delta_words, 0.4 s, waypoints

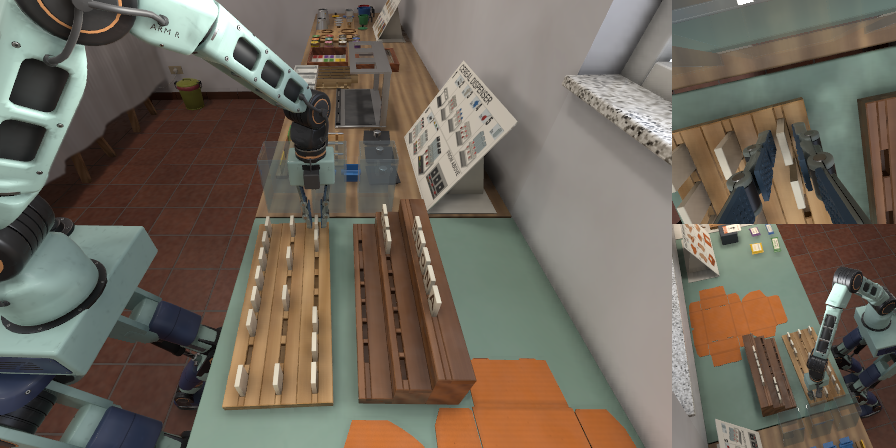R -57 524 572, 0 100 0, 100 0 4, 22. Base. Camera 580, -1 69 73, 100 2 0

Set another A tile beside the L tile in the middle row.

R tipaway 0 close 22 B500500500
